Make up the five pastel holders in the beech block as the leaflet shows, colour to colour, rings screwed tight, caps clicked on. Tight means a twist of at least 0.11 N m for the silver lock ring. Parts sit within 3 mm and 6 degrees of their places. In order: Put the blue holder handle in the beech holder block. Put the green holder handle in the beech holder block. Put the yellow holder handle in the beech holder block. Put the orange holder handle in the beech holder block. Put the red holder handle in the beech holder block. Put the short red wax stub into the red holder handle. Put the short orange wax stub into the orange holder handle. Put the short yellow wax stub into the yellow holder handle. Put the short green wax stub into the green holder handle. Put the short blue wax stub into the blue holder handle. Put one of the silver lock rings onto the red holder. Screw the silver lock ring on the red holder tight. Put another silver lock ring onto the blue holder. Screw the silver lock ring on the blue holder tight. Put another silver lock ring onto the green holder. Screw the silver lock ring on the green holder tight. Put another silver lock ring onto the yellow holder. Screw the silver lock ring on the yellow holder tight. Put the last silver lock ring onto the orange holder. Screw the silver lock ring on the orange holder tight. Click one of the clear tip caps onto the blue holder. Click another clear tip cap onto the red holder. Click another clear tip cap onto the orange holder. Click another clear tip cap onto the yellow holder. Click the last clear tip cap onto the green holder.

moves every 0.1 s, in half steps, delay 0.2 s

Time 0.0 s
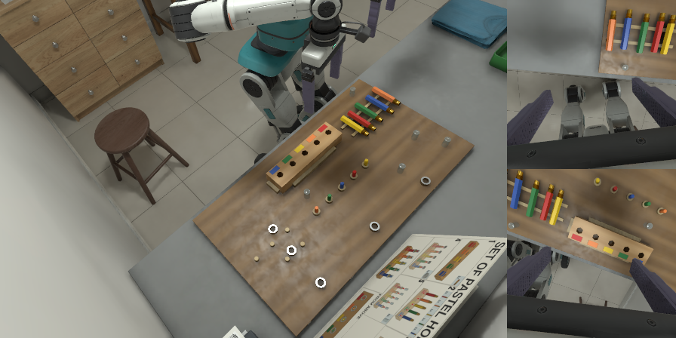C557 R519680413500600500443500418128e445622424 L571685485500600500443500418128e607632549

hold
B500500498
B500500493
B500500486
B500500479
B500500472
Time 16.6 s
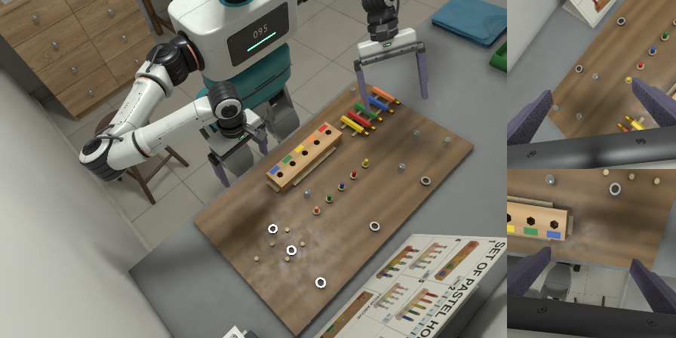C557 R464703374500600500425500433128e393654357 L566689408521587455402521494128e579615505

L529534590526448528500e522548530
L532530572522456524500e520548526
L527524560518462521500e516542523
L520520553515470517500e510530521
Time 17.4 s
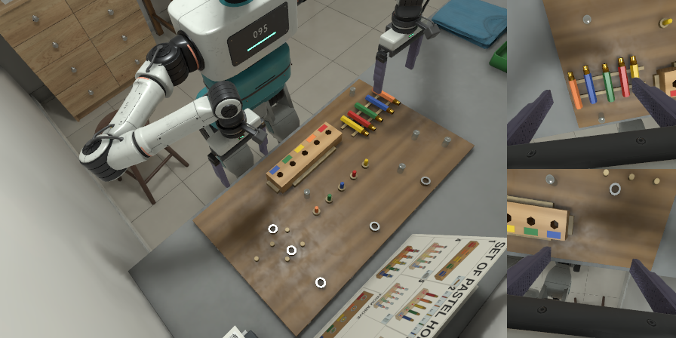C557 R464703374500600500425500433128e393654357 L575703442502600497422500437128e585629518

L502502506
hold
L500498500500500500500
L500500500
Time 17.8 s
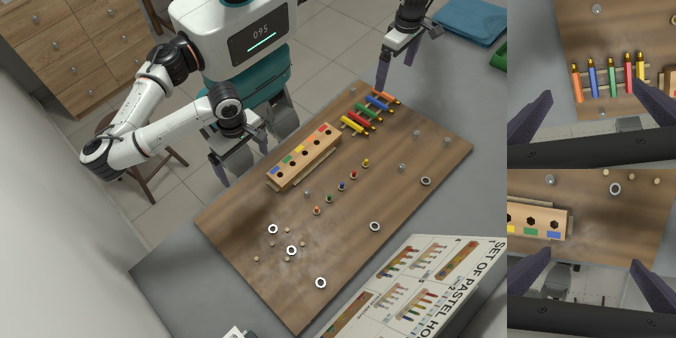C557 R464703374500600500425500433128e393654357 L576704445500600500426500433128e585631519

L500502500500500502460
R501502484e494492502 L498512502507500507460
R501502462e488498503 L494526504517500517460
R501504432e490502505 L491550509535500531500
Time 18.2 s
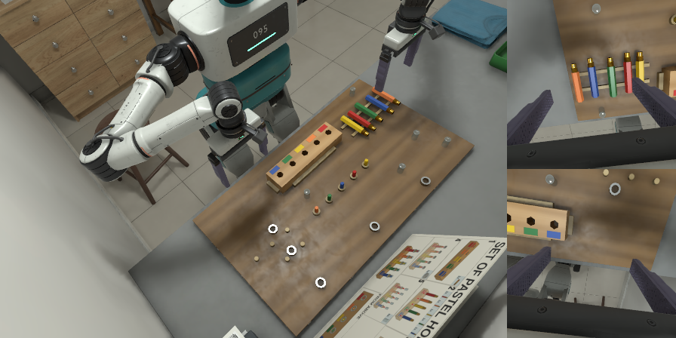C557 R464703374500600500425500433128e393654357 L576704445499600501426500433128e585631519

R501506406 L487570513548500544500
R503506387 L487580513552500548460
R505506381 L489578513552500546460
R503506383 L491564509541498537460
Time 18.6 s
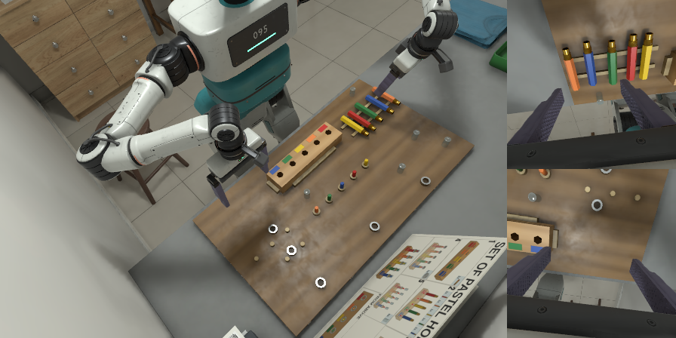C557 R464704354500600501425500433128e391654357 L573718448469589534426499433073e588637497

R503506389 L492546505524498522477e493550432
R501504412 L496528504511500511500e493524466
R501502436 L500516502504500504500
R503502460 L502508500502500500500
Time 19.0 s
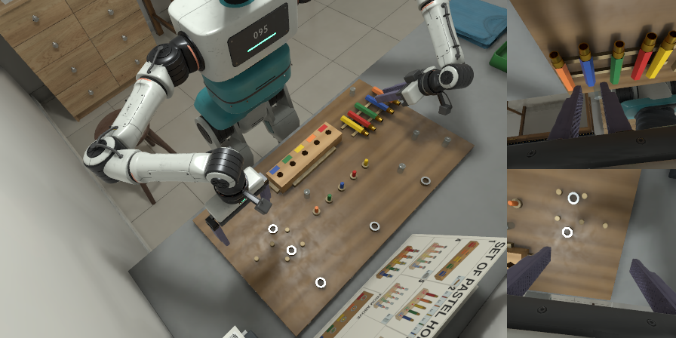C557 R464706332500600501425501433128e394655356 L572728449453572551426499432030e587647482

R502502478
hold
R500500498
hold
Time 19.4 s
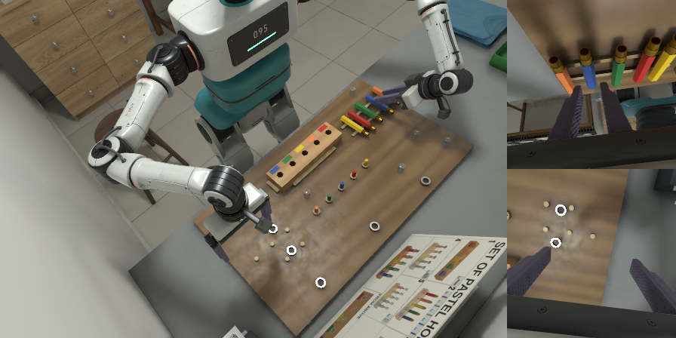C557 R464706325500600500425500433128e398654355 L572730449452570552426499433030e586649479

hold
L500512500
L500526500
L500534500
L500534500500502500500
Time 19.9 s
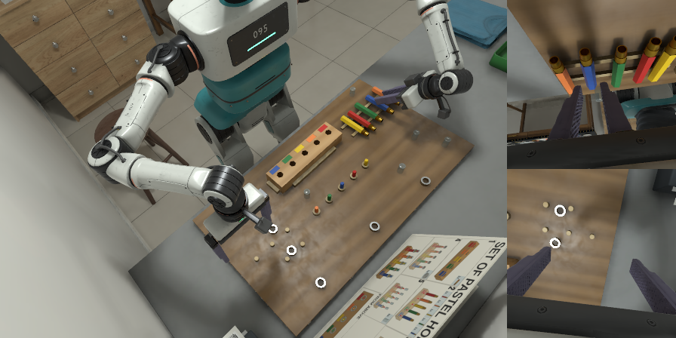C557 R464706324500600500425500433128e398654355 L572731449452571552426500433030e586650479

L502526500
L502516500500500498471
L500508500
hold
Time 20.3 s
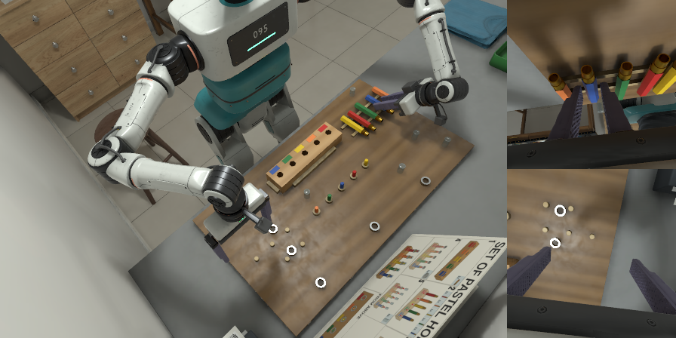C557 R464706324500600500425500433128e398654355 L572738449452571552426500433030e586654477

hold
hold
hold
hold
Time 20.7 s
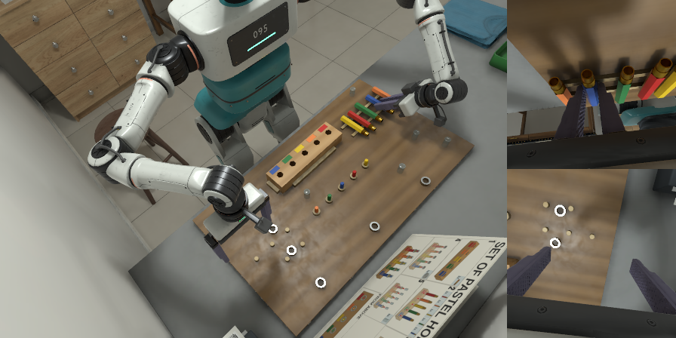C557 R464706324500600500425500433128e398654355 L572739449453571552426500433020e586654477

hold
L500480498
L494456496496502502500
L474436482485508507500e504456524
L453430464473514512500
L429442445459522517500
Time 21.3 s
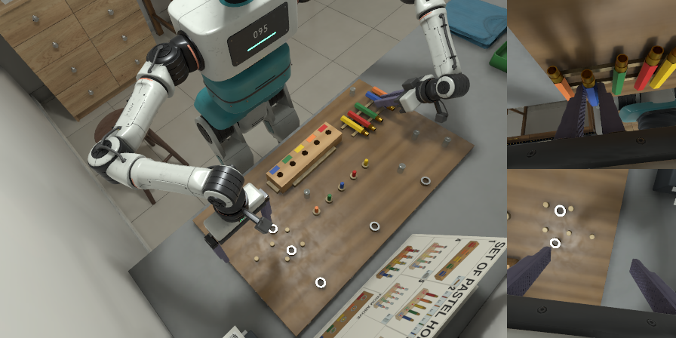C557 R464706324500600500425500433128e398654355 L571732448453572551425497434020e587652479

L410460431445526520500
R502500500 L402474424439530519500e504488520
L399482422437532517500e503496512
L397484420437534515500e502504506
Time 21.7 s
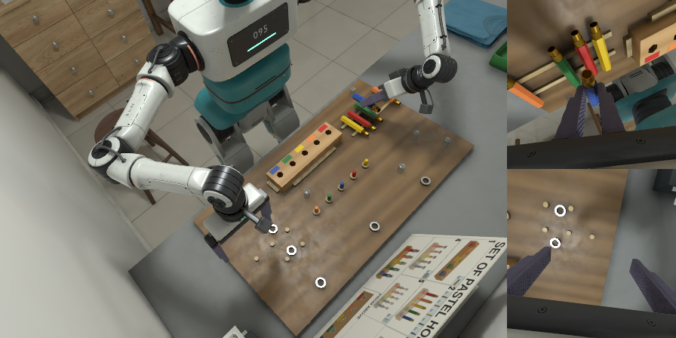C557 R464706324500600500425500433128e398655355 L554721436451581533417468455020e587645484

L397486420437534513500e500506496
L397484420437534509500e499506492
L399484420434534505500e497506484
L399482420434534501500
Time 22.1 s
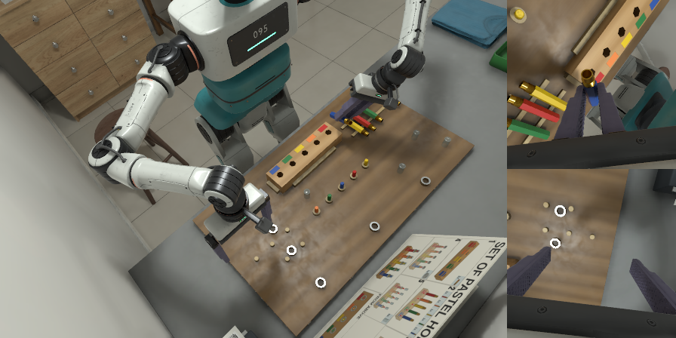C557 R465706324500600500425500433128e398654355 L529717417448585504415448504020e587644484

L397482420436534497500
L397482418435534493500
L399484418435532491500e478498446
L403490421437530489500e471492440
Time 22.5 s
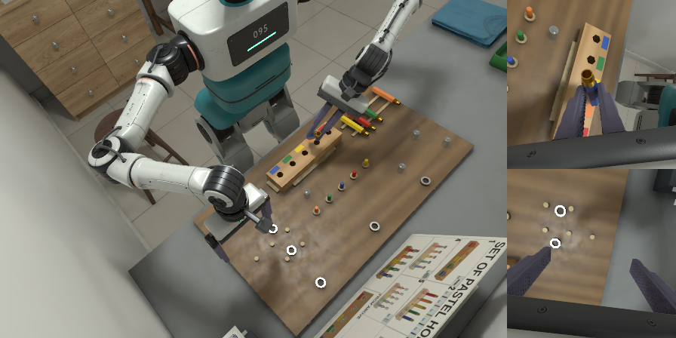C557 R465706324500600500425500433128e398654355 L509714402447583481420459543020e586645479

L412498429441526487500e467494438
L434510449455520490500e472496452
L457522469471512494500
L481522483486506497500
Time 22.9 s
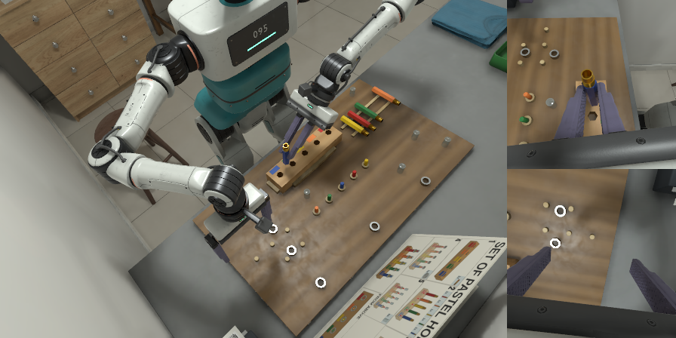C557 R465706324500600500425500433128e398654355 L489712386447574457430492571020e580644466

L494516494
L500510498
L500508498
hold
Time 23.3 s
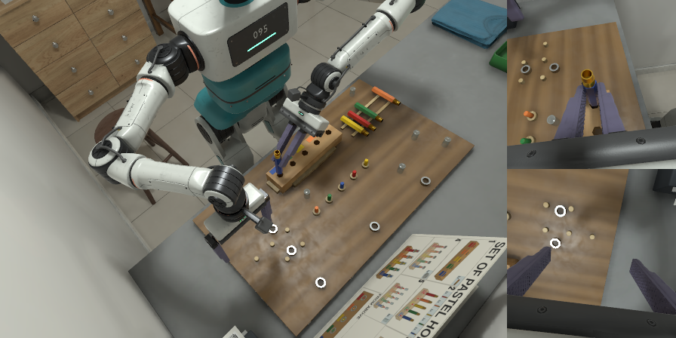C557 R465706324500600500425500433128e398655355 L485716383447570453433500575020e577646461

hold
hold
L502506502
L502512502
L502518502
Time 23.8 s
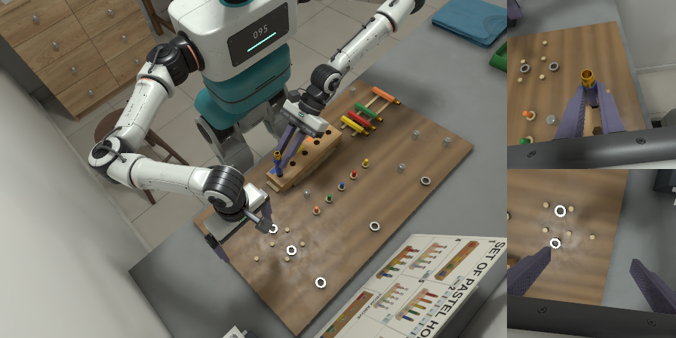C557 R465706324500600500425500433128e398655355 L485717383447571453433500574020e577647461

L502522500
L500528500
L500536502500500498500
L500532502
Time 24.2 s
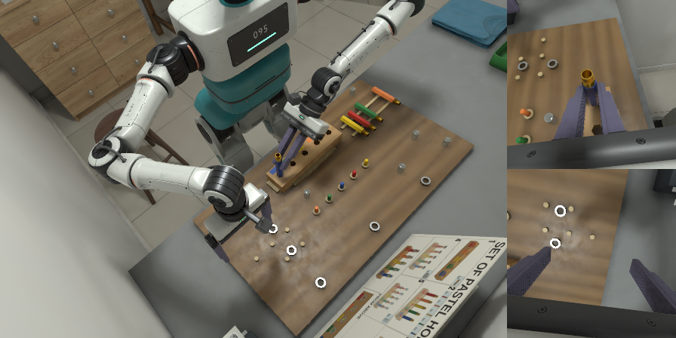C557 R465706324500600500425500433128e398655355 L486720383447570453433500575020e577649460

L502524502
L502514502
hold
hold
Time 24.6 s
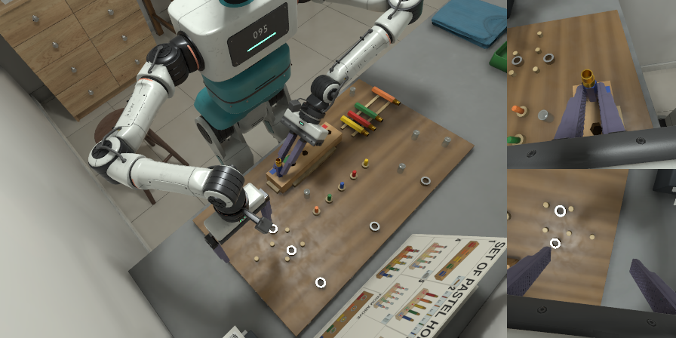C557 R465706324500600500425500433128e398655355 L486727383447570452433500575020e577654460

hold
L500500502502500500510
hold
hold
hold
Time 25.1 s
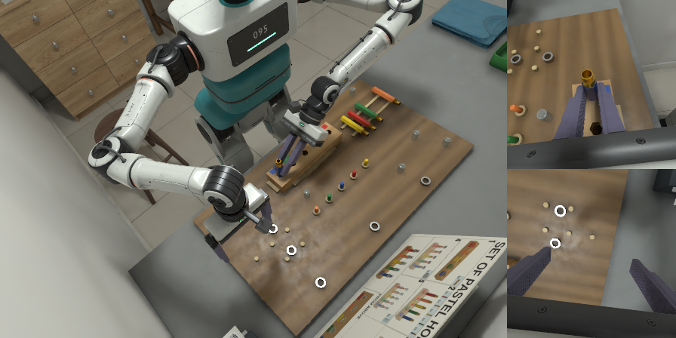C557 R465706324500600500425500433128e398655355 L486727384447570453433500575020e577654460

hold
hold
L506490504
L517476515
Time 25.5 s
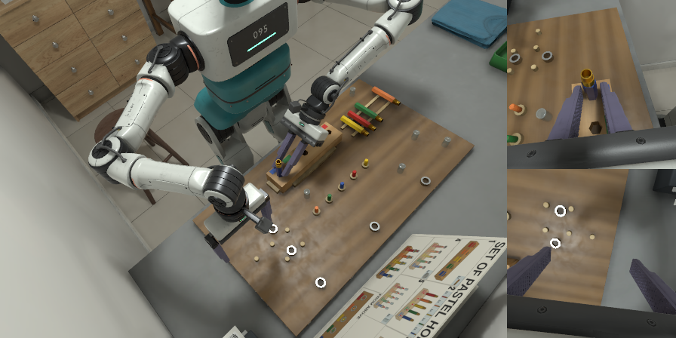C557 R465706324500600500425500433128e398655355 L486727384447571453433500575030e577654460

L539468531508496501500
L564466551525490506500
L584476568545478512500
L596494577566468517500e530488570
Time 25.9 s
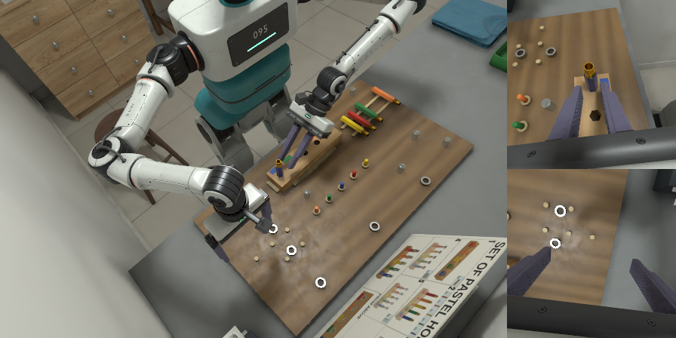C557 R465706324500600500425500433128e398655355 L492722389448573455431496573030e579650464

L603508584578462518500e521494557
L605512586585458513500
L605514586587454507500
L607514584588452501500e498484502
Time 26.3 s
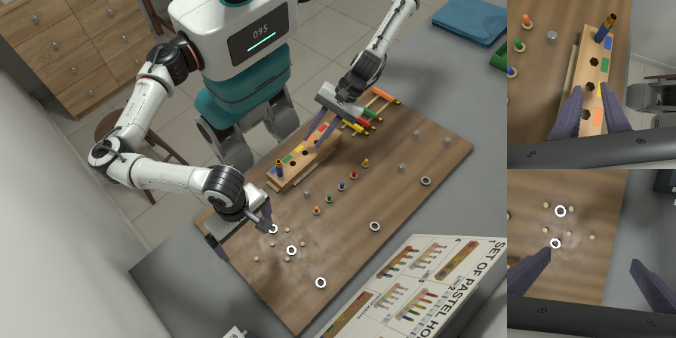C557 R465706324500600500425500433128e398654355 L514721405447583480419458541030e586646480

L607514584588452495500e493480487
L609512584587454487500e492490479
L607514584587456481500e494512476
L605516582582458477500
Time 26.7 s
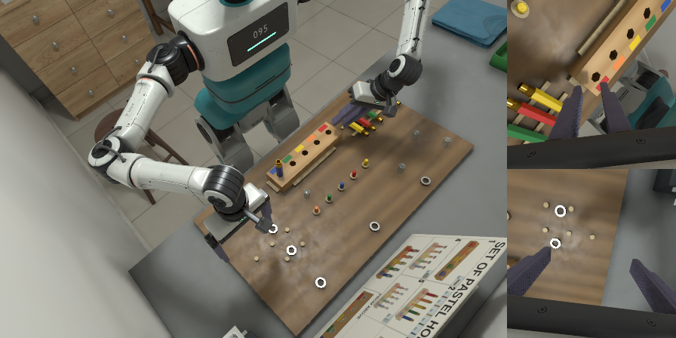C557 R465706324500600500425500433128e398654355 L540724426449583521415455472030e586643481

L590518569570466476500
L566516549553476480500
L541518531535486485500
L521516516517494491500
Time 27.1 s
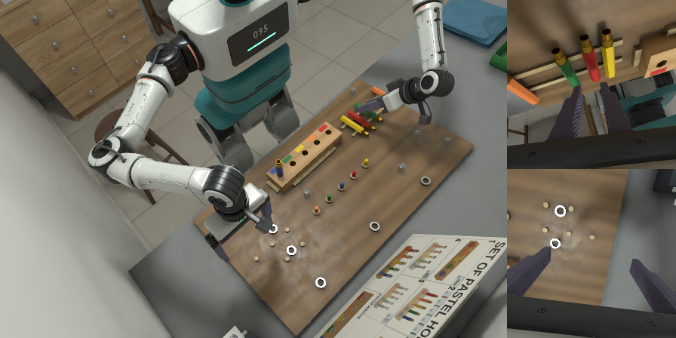C557 R465706324500600500425500433128e398655355 L558727439451574546423488438030e585646477

L509510507506498496500
L502504502502500498500
hold
hold
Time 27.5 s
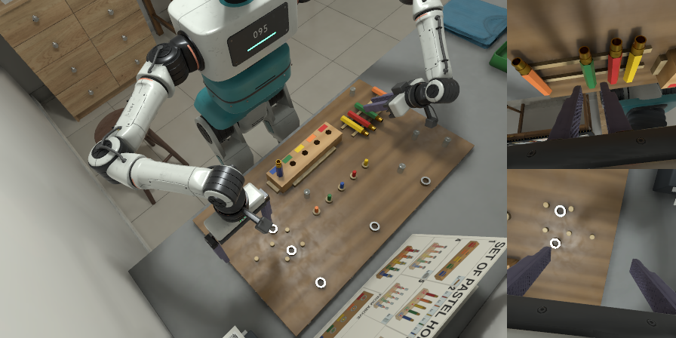C557 R465706324500600500425500433128e398654355 L562730442452571552426500433030e584649474

hold
L500514500
L500526500
L502534500e502532500
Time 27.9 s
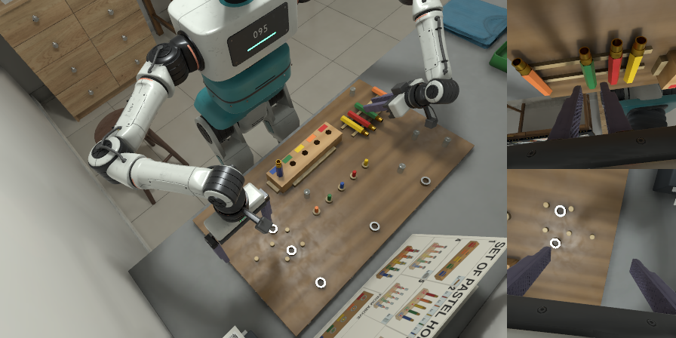C557 R465706324500600500425500433128e398654355 L562730442453571552426500433030e584649473

L502534500e502534498
L500526500e500520496
L500516498500500500471e496506496
hold
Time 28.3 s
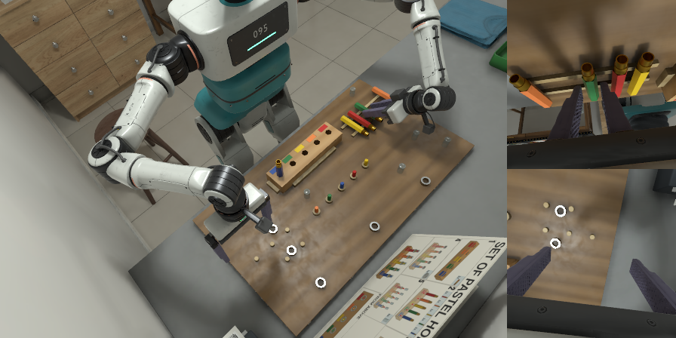C557 R465706324500600500425500433128e398654355 L562737442453571553426500433030e584654473

hold
hold
hold
hold
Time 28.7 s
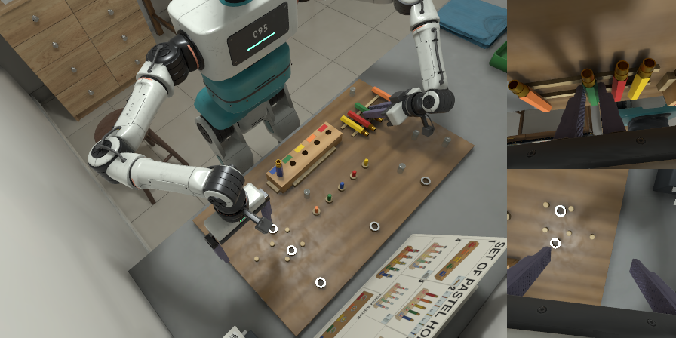C557 R465706324500600500425500433128e398654355 L562738442453571553426500433020e584655472

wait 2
L498480500
L494458496496502502500
L474436482479510508500
L451426466461520515500
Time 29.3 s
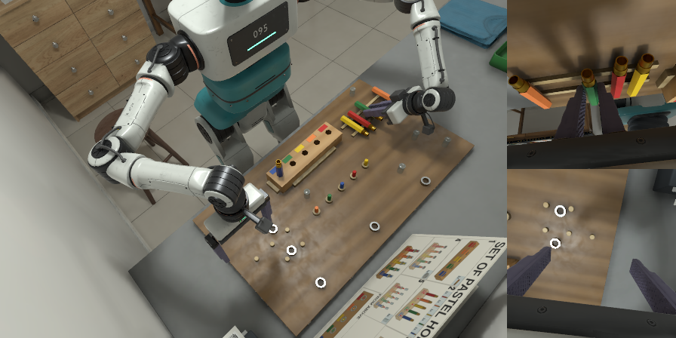C557 R465706324500600500425500433128e398654355 L562735442453571552425500433020e584655472

L427438446443530521500e509464537
L408456431430536526500e509480537
L400468424422542524500e509494531
L397476422417546519500
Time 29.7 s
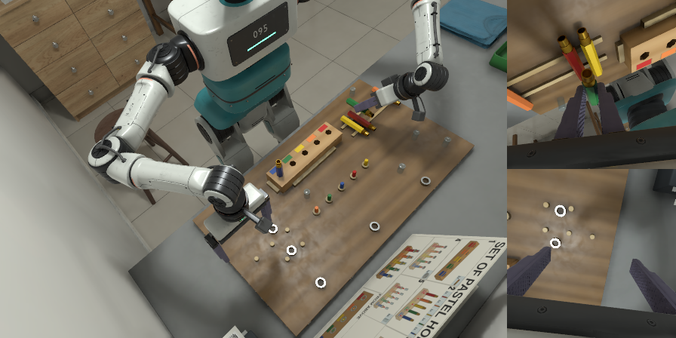C557 R465706324500600500425500433128e398655355 L546721431451581531416465459020e587646482

L397480420415546511500
L397478418414546507500e505516510
L397476420414548501500e502512500
L397478420413546495500e497514484
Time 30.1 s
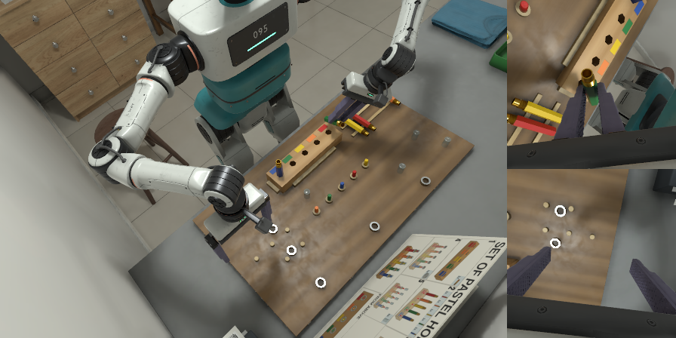C557 R465706324500600500425500433128e398655355 L527716416449586500415449511020e588647485

L399484422415542489500e494512474
L408492427421538486500e487512461
L430504447441528487500
L455516467463518491500
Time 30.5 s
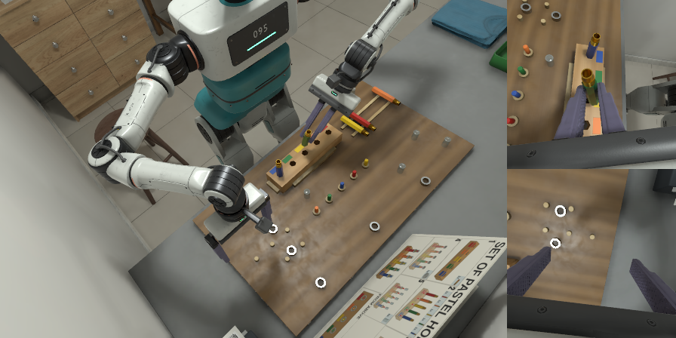C557 R465706324500600500425500433128e398654355 L505712399448578465426478564020e587649481

L479520484482508495500
L494518494492502499500
L498510498
L500508500
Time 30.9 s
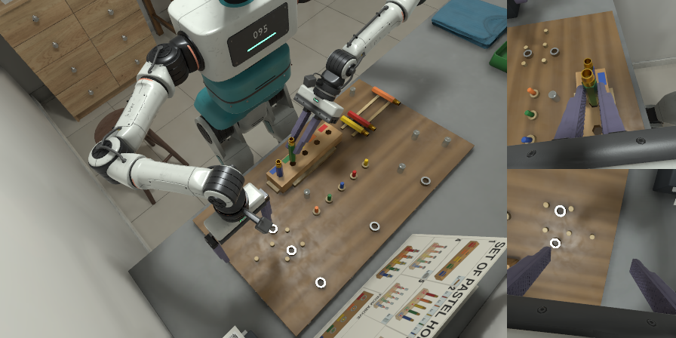C557 R465706324500600500425500433128e398655355 L496715393447571453434500575020e585652475

hold
hold
hold
L500508498
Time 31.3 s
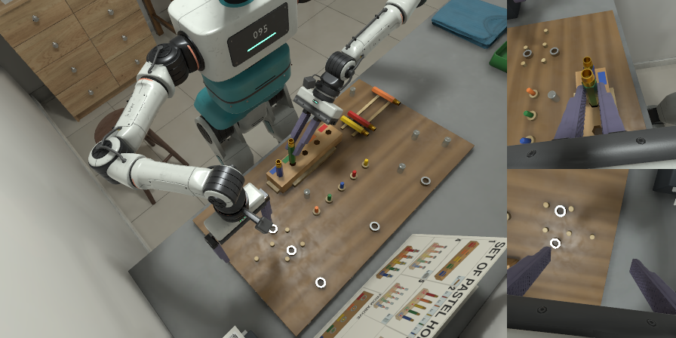C557 R465706324500600500425500433128e398655355 L496716393447570453434500575020e585653475

L500514498502500500500
L500518498
L500520500
L500528500
L500534500
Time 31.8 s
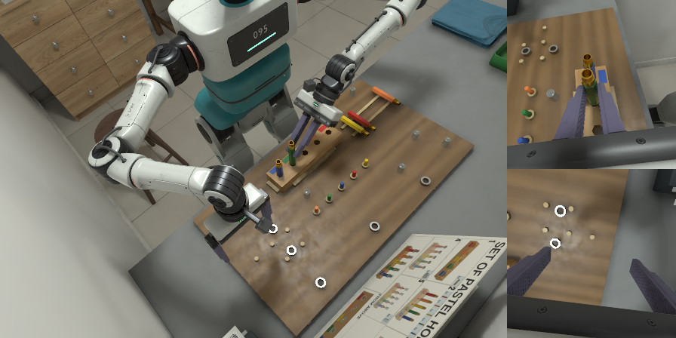C557 R465706324500600500425500433128e398655355 L496719393447571453434500575020e585654474

L500534500
L500528500500498500500
L500516500
hold
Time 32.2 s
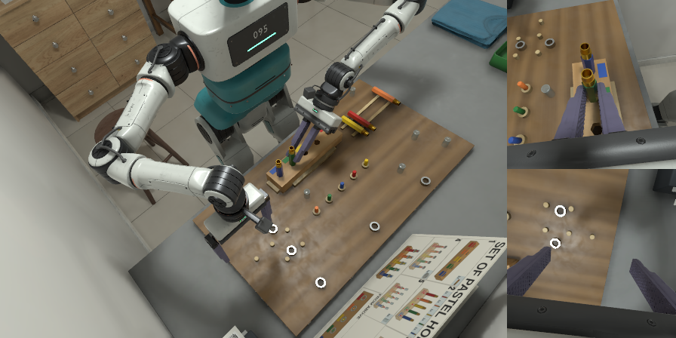C557 R465706324500600500425500433128e398655355 L496726393447571453434500575020e585658474

hold
L500500500500500500510
hold
hold
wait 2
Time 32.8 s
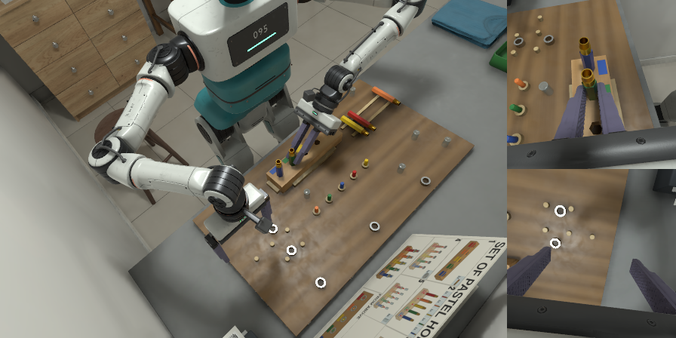C557 R465706324500600500425500433128e398655355 L496727393448571453433500574020e584660474

hold
L506492506
L517476517e510476523
L539468531514494503500
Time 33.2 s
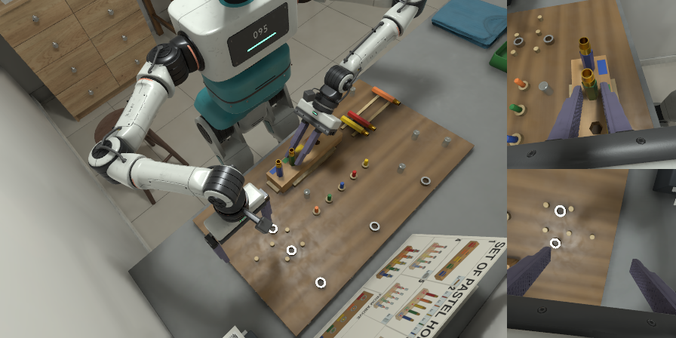C557 R465706324500600500425500433128e398655355 L496727393447571453433500574030e584660474

L562470545537482511500
L577482554562470517497
L581496560582460518500
L581506560593454515500e495474490
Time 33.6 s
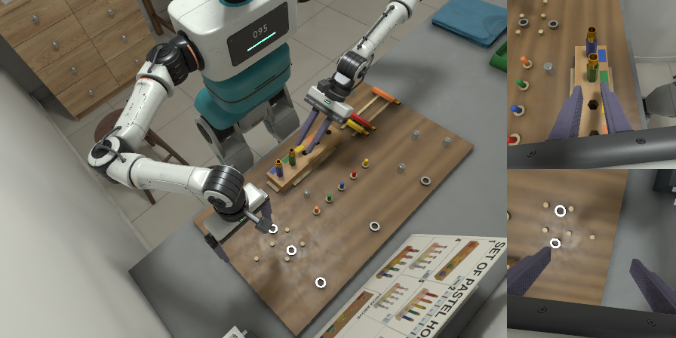C557 R465706324500600500425500433128e398654355 L509721402448578465425477562030e588652484

L581512558597448508500
L581514558598446500500
L581516558600446492500
L579516554597448486500e473486432
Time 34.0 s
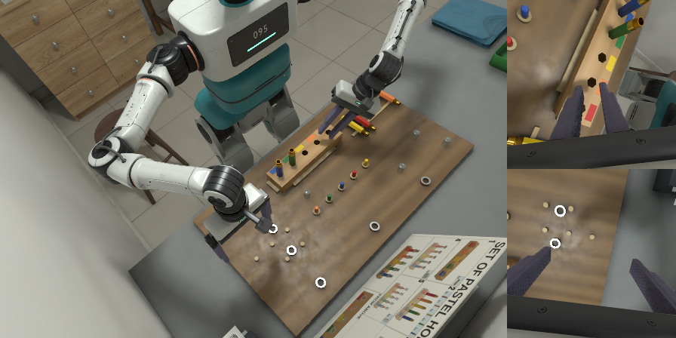C557 R465706324500600500425500433128e398655355 L524723413448585499415448510027e587648483

L578516552595452478500
L570516547582458473500
L553518536564470477500
L536516523543482483500
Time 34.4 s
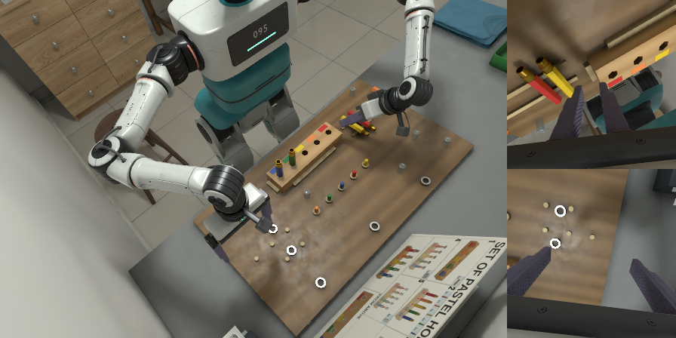C557 R465706324500600500425500433128e398654355 L541726424450578538419474448027e582646470

L519514513523490488500
L508510505509496493500
L502506504
hold
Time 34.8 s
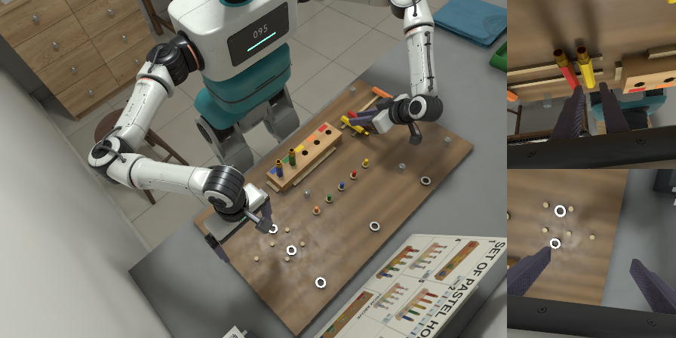C557 R465706324500600500425500433128e398654355 L548729428453571552425499433027e578651462

L500502500500500500500
hold
hold
L500512500
L500526500
